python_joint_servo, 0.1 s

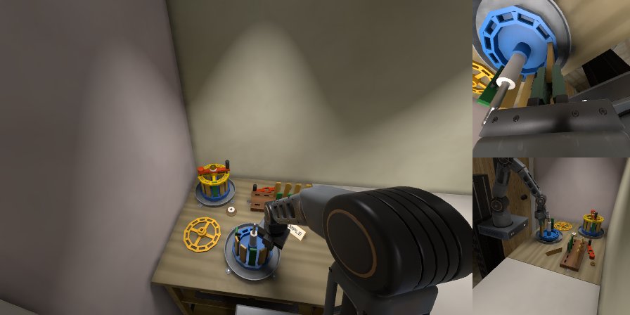R joints -17 11 135 0 35 -133, 362 92 146, 0 0 -100, -50 -87 0, 8. Torso joints 545. Base. Camera 27 177 769, 80 10 -59, 12 -99 0
arm.servo_j([-0.294, 0.186, 2.350, 0.000, 0.603, -2.329])
arm.gripper.move(0.008)
torso.move(0.545)
base.move(0.000, 0.000, 0.000)

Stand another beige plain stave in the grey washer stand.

arm.servo_j([-0.294, 0.209, 2.354, 0.000, 0.576, -2.320])
arm.gripper.move(0.000)
